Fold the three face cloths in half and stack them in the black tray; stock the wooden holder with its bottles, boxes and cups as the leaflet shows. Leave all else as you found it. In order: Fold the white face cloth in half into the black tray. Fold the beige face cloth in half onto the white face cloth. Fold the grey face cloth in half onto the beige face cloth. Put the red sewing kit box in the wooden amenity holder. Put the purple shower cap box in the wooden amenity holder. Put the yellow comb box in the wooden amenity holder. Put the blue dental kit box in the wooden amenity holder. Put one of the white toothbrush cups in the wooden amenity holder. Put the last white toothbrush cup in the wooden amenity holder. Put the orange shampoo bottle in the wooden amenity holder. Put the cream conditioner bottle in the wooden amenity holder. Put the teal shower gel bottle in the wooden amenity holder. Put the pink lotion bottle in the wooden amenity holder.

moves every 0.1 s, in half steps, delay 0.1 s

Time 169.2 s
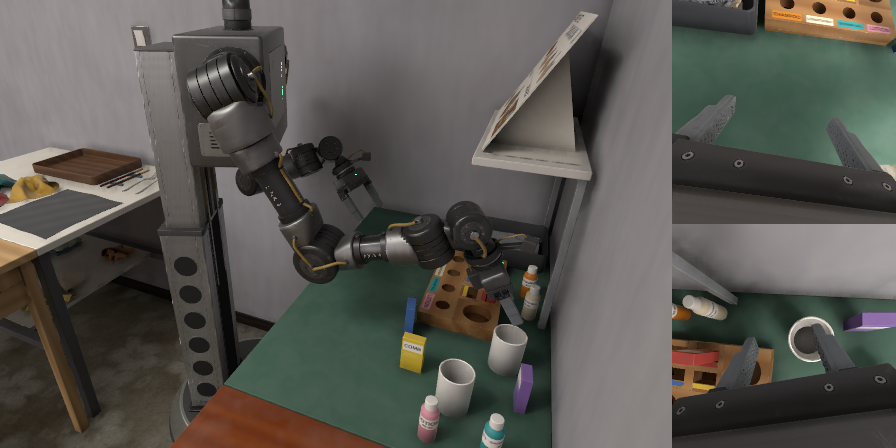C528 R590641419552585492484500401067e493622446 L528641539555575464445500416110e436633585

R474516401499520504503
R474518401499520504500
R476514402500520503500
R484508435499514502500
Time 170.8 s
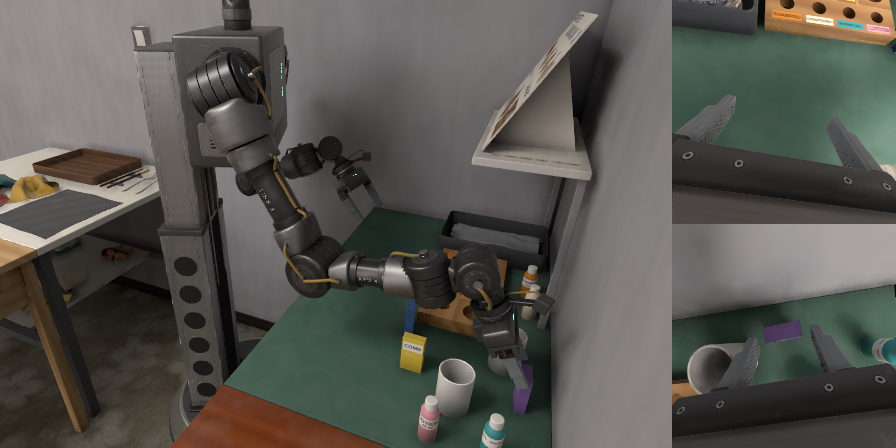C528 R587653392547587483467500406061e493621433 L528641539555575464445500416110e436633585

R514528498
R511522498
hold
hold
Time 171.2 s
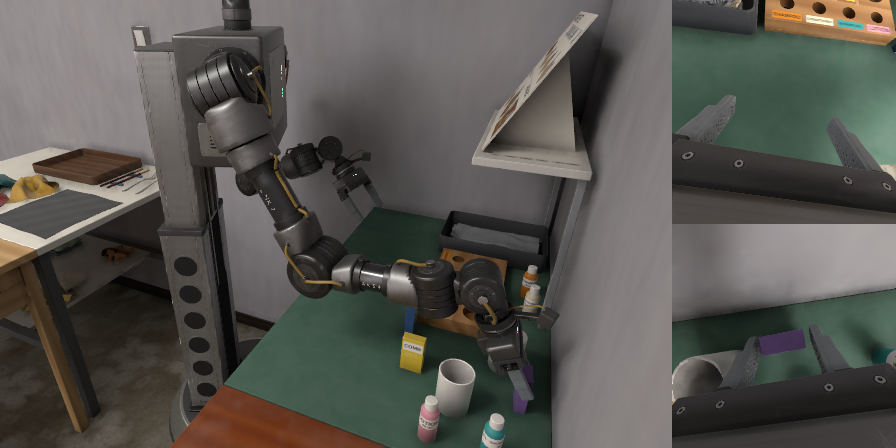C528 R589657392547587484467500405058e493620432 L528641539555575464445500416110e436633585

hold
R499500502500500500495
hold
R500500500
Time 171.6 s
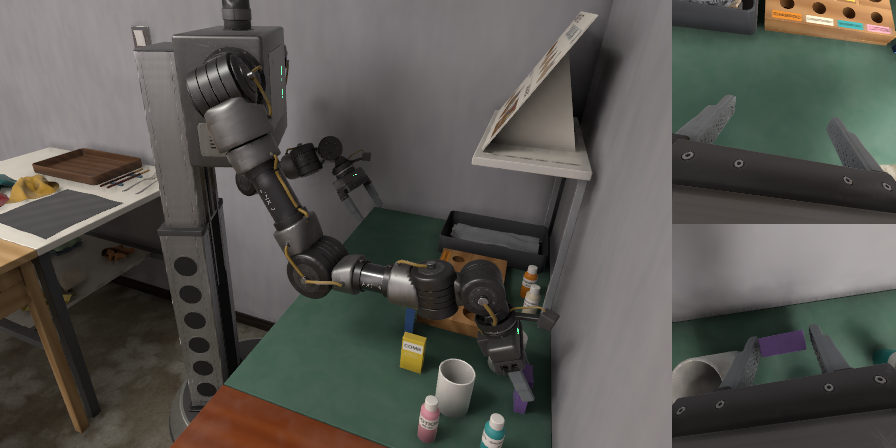C528 R589657392547587484467500405054e493620432 L528641539555575464445500416110e436633585

R500500500500500500495
hold
R500498500500500500495
hold
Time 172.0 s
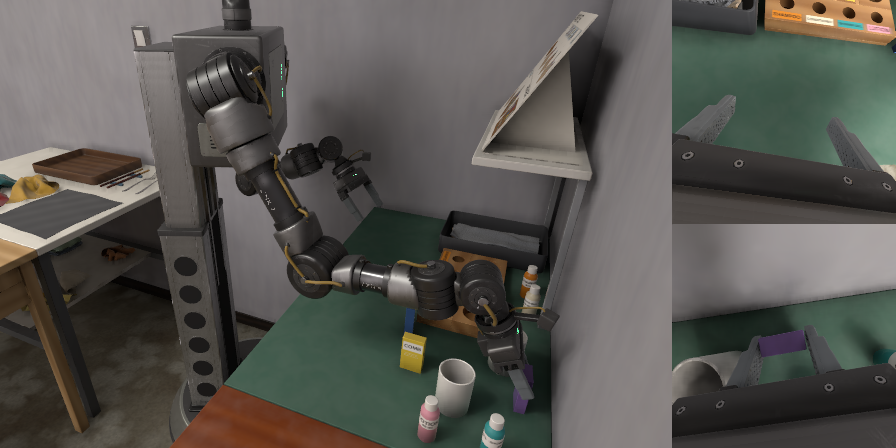C528 R589657392547587484467500405044e493620432 L528641539555575464445500416110e436633585

R500500500500500500495
R500500500
R500500500500500500495
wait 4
R492476504500502500500
R484454509
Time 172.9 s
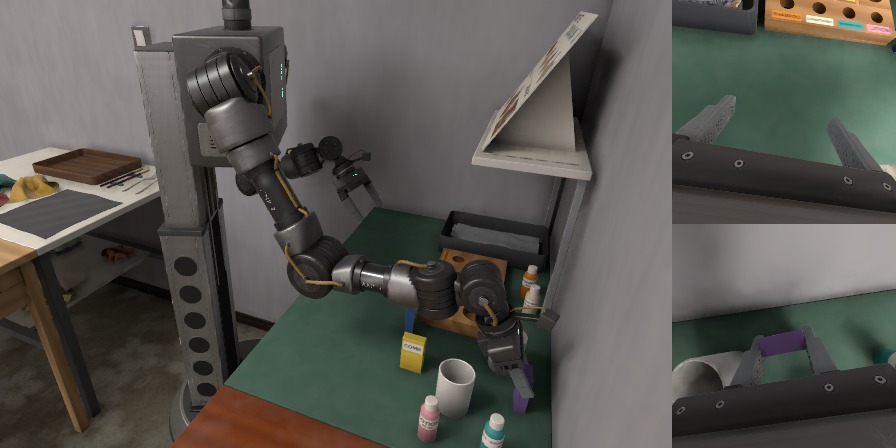C528 R589657392547587484467500405043e493620433 L528641539555575464445500416110e436633585

R475454514500502500500
R468470521500504500500
R460480528
R456484535502504501500
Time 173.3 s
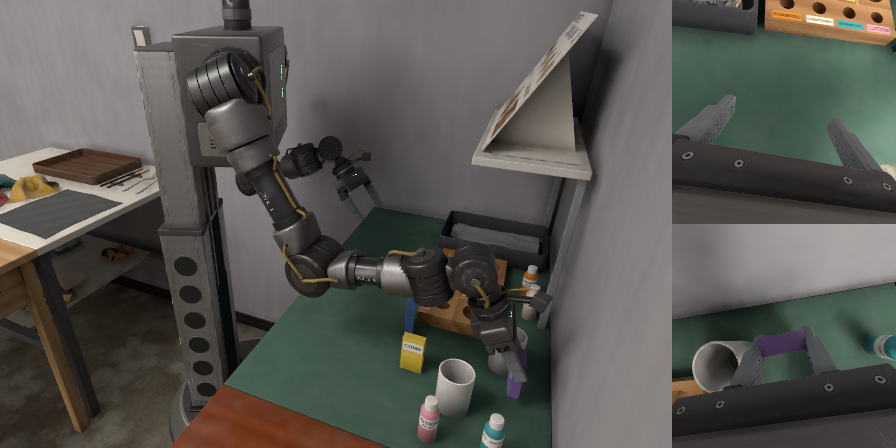C528 R582648396547586483465500406043e489623437 L528641539555575464445500416110e436633585

R455488537
R458492539500502500500
R465496544499502502500
R469498551
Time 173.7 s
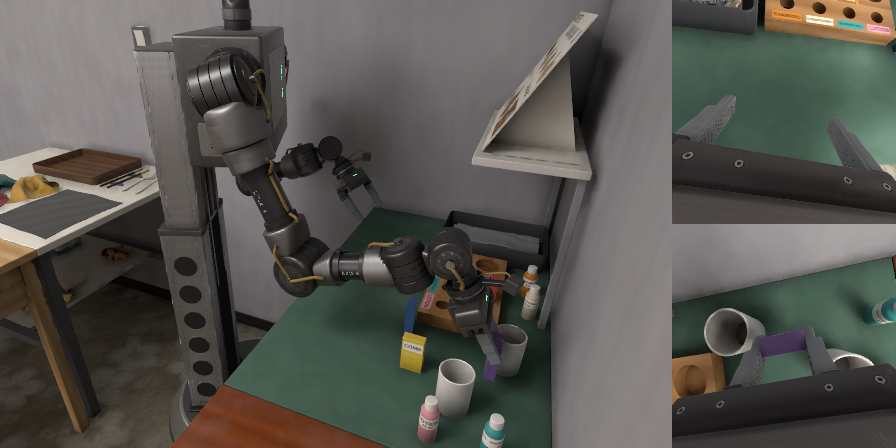C528 R574646403547587482463501407043e482627442 L528641539555575464445500416110e436633585

R473500559500502500500
R479500568501504498500
R484498572
R490498574502502501500
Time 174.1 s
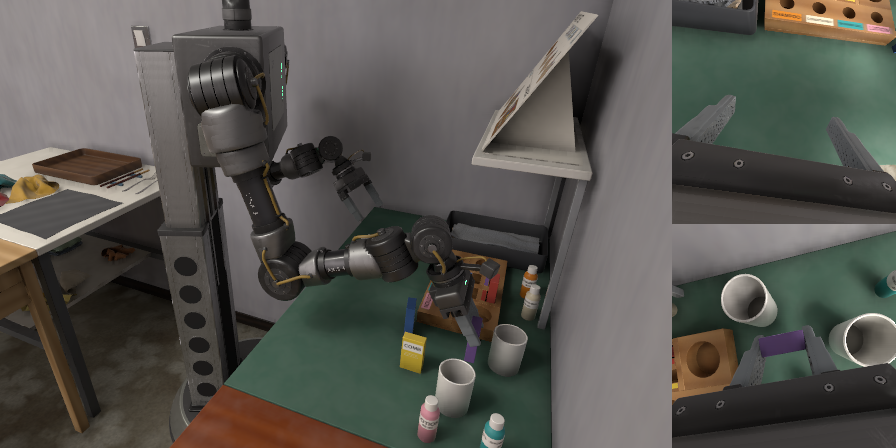C528 R569646418546587481461500408043e474630441 L528641539555575464445500416110e436633585

R499500570
R509500567500502500500
R517500563
R522500559
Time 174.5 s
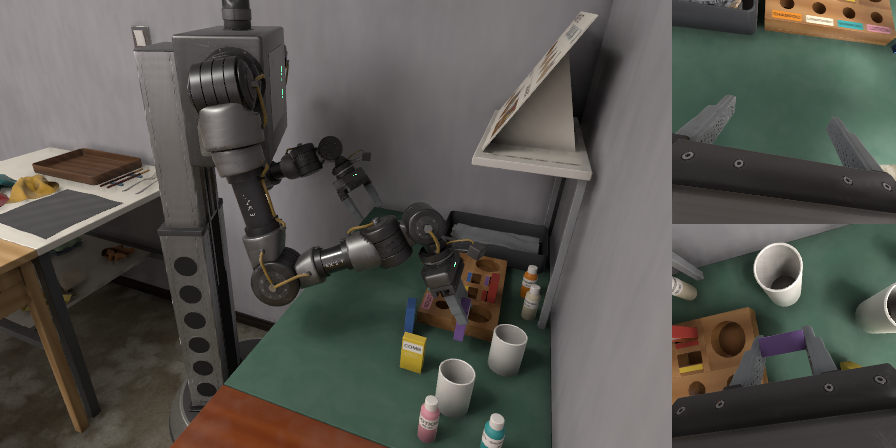C528 R570646431546587480460500409043e474629435 L528641539555575464445500416110e436633585

R525500559
R524500560
R524498560
R525498562
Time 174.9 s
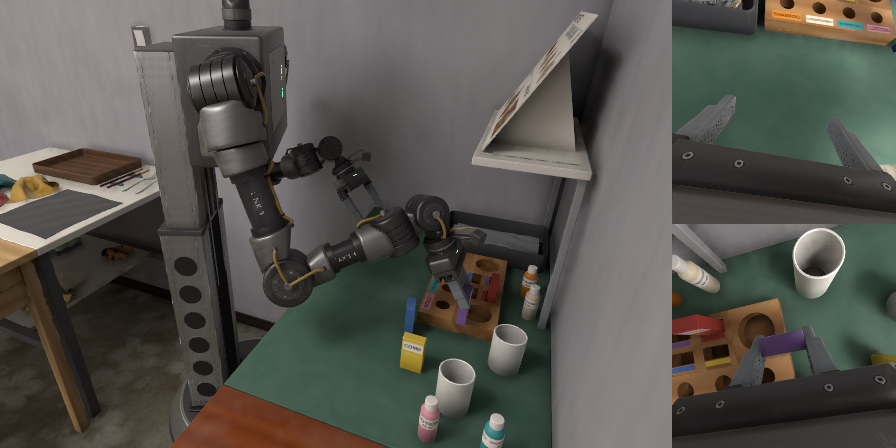C528 R575646444546587480460500409043e480626433 L528641539555575464445500416110e436633585

R527498563
R525500562
R525500562
R525500562
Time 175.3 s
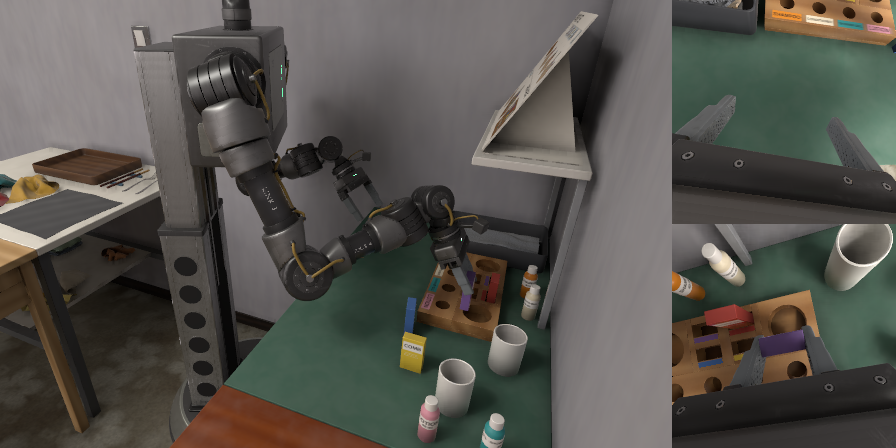C528 R580646456546587480460500409043e489623435 L528641539555575464445500416110e436633585

R525498559
R526500557
R529500559
R531500561
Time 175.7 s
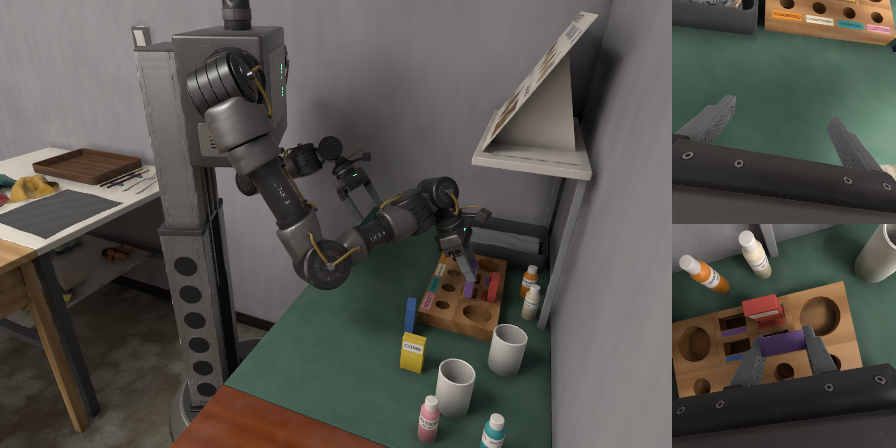C528 R586646469546587480460500409043e497619440 L528641539555575464445500416110e436633585

R536498560
R539500556
R538500544
R535502530
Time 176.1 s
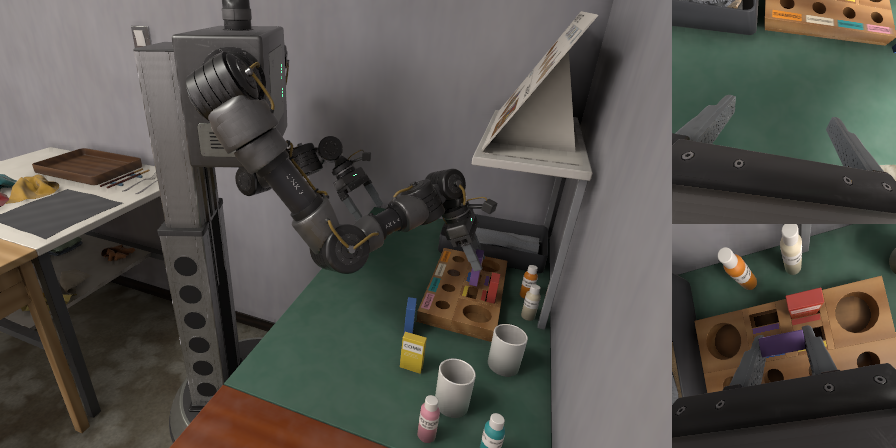C528 R592646479546587480460500409043e506615447 L528641539555575464445500416110e436633585

R534504514
R534506500
R540506489
R542508485
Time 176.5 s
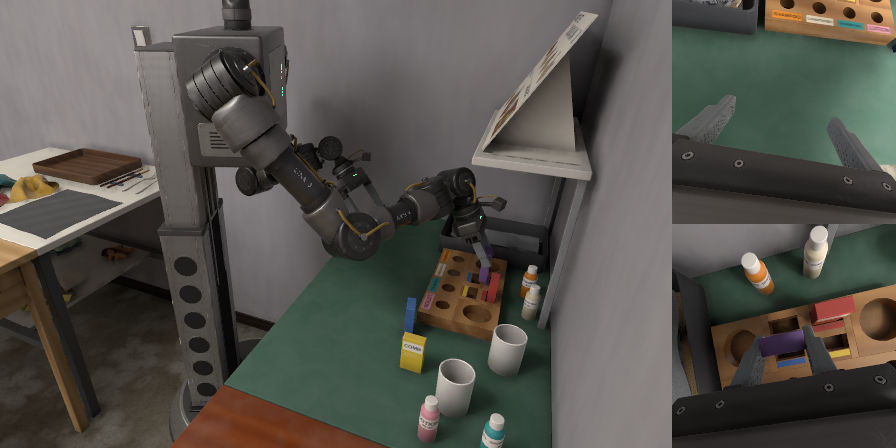C528 R601647481546587480460500409043e511611451 L528641539555575464445500416110e436633585

R529506491
R510500497500498500500
R500498500
hold
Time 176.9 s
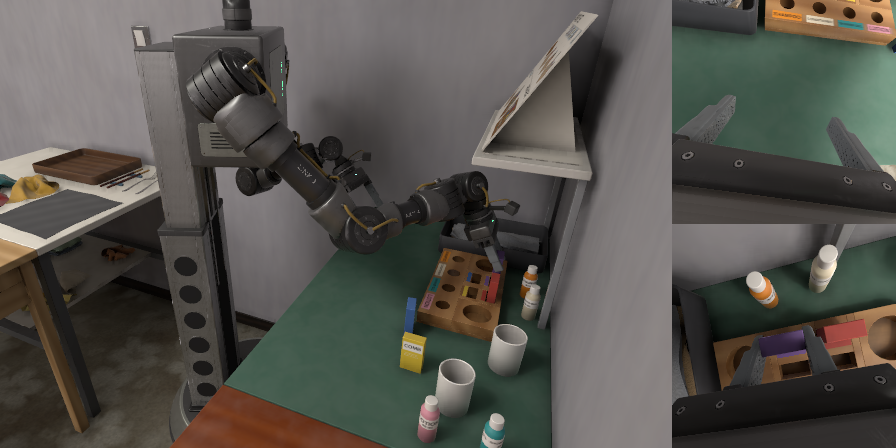C528 R605648479546587481460500408043e513609451 L528641539555575464445500416110e436633585

hold
hold
R498504499
R500504497
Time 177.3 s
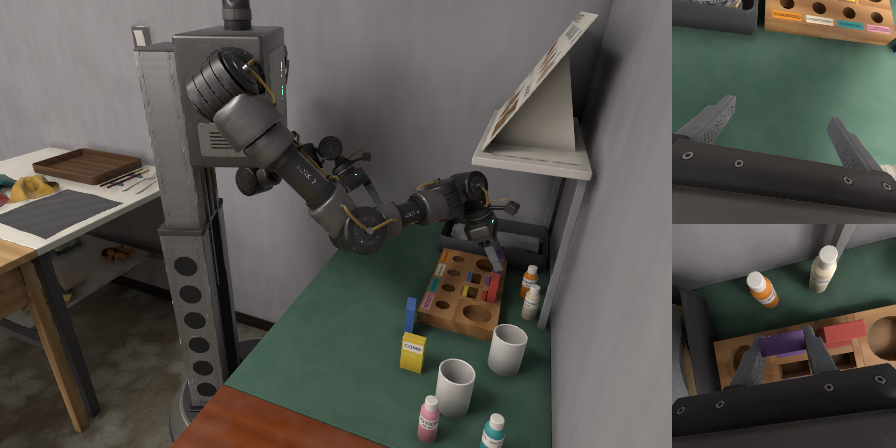C528 R604649479546587481461500408043e512610451 L528641539555575464445500416110e436633585

R500506497
R500506500
R500506500
R500506500
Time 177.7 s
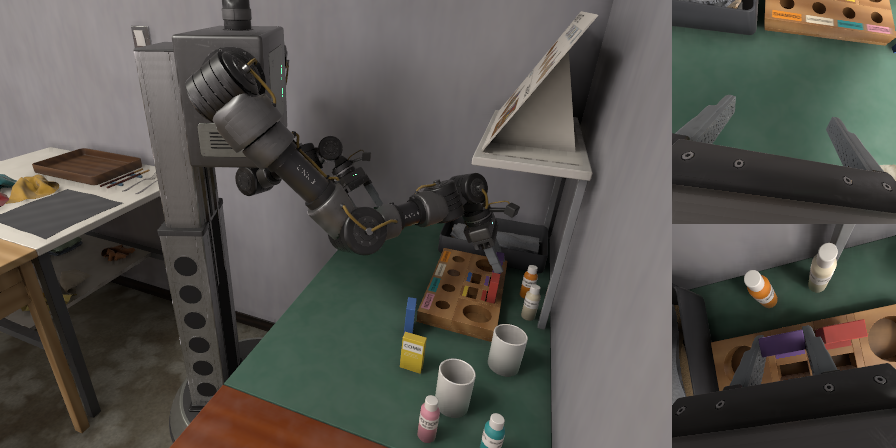C528 R605650479546587481460500408043e512610451 L528641539555575464445500416110e436633585

R498506499
R498508499
R500508500
R500508500
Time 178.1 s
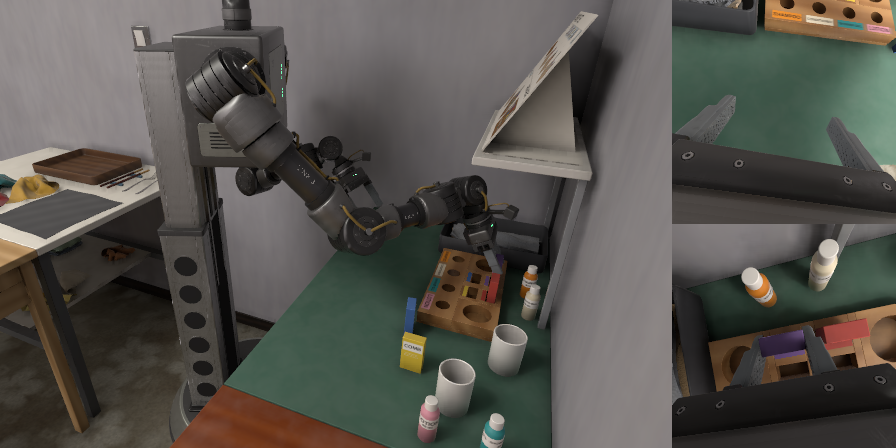C528 R605651479546587481460500408043e512610451 L528641539555575464445500416110e436633585

R499508502
R500508500
R500508500
R500508500
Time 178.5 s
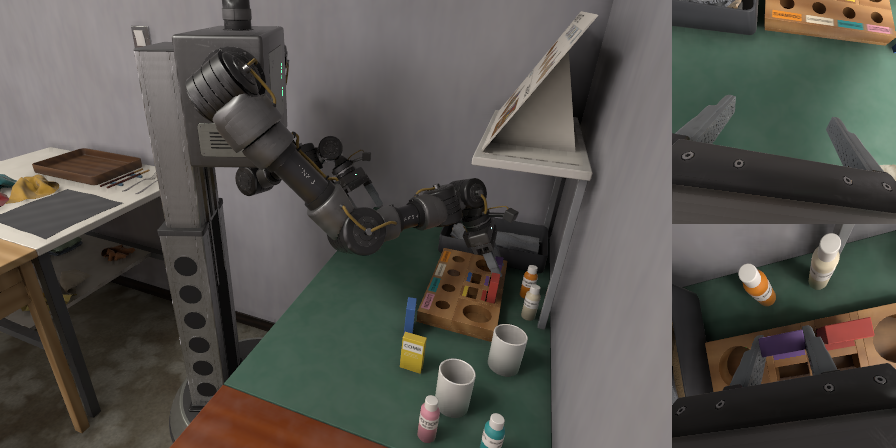C528 R605653479546587481460500408043e512610451 L528641539555575464445500416110e436633585

R499510502
R500510500
R500510500
R500508500
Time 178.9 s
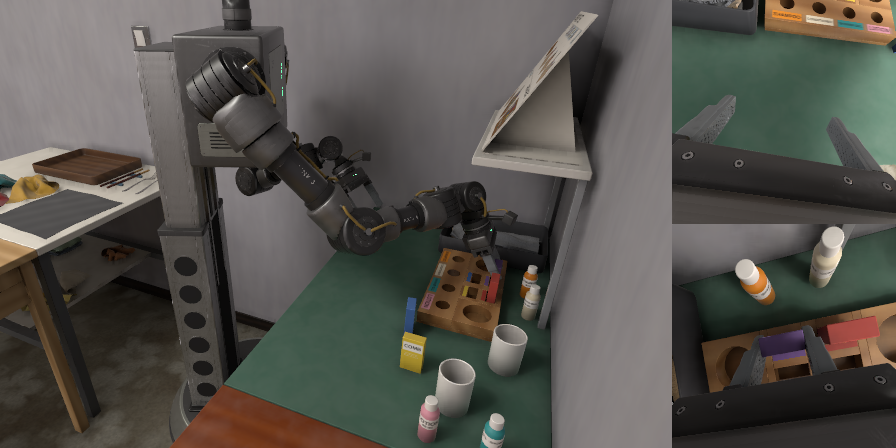C528 R605655479546587480460500408043e512610451 L528641539555575464445500416110e436633585

hold
R500500500
hold
hold
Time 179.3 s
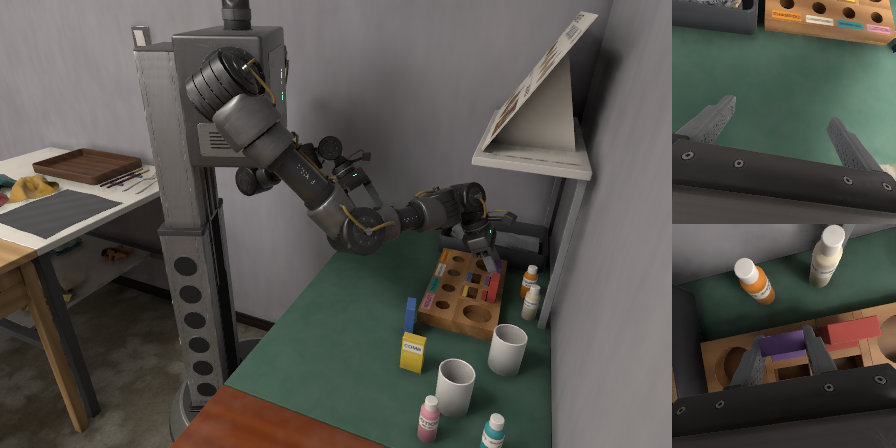C528 R605655479546587480460500408043e512610451 L528641539555575464445500416110e436633585

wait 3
R500500500500500500510
R500500500500500500507
hold
hold
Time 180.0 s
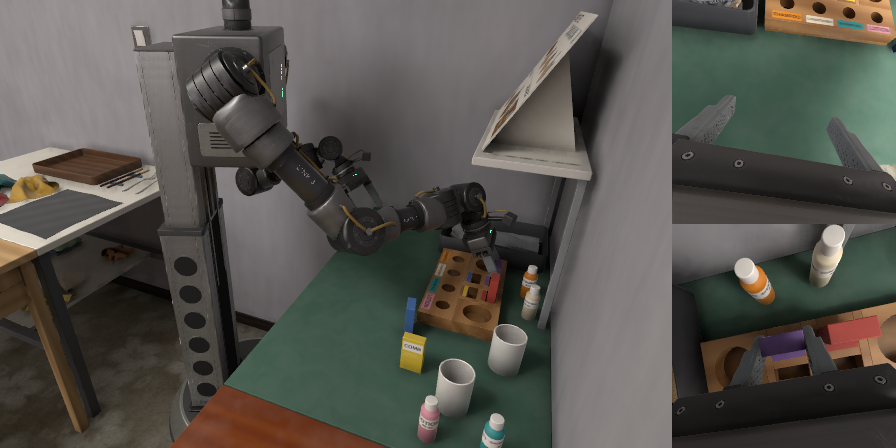C528 R604655479546587480461500408049e512610451 L528641539555575464445500416110e436633585

hold
hold
R497496500
R493490503
R490480503
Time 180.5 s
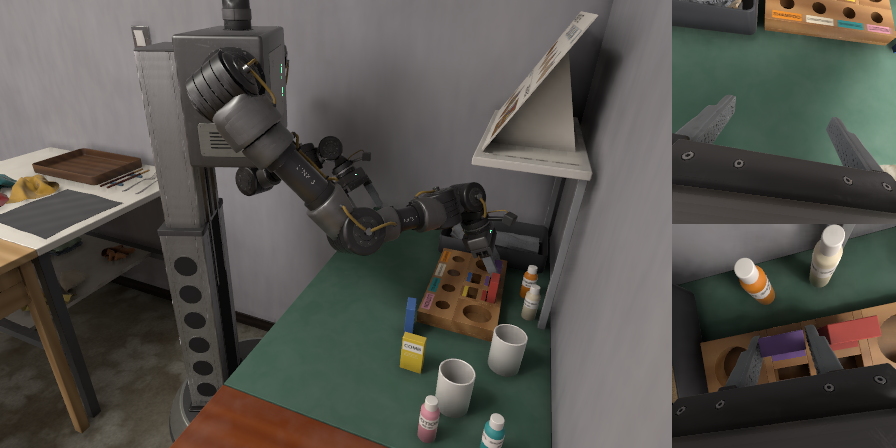C528 R604655479546587481461500408050e511611451 L528641539555575464445500416110e436633585

R487474505
R483468507
R480462508
R483466507
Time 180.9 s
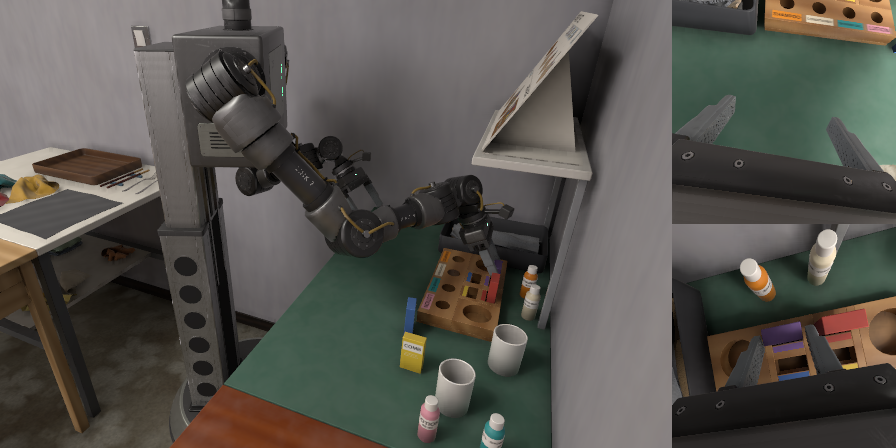C528 R601649480546587481461500408050e510612450 L528641539555575464445500416110e436633585

R490482503
hold
hold
hold
